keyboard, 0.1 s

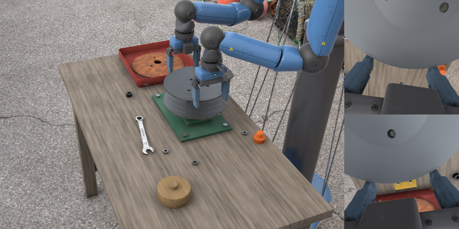R 46 831 1460, -1 100 3, -93 0 -37, 94. L 133 833 1241, 3 100 -2, 93 -2 37, 94. Base. Camera 994, 0 58 81, 100 -1 0

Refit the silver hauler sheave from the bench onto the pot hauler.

R> x1
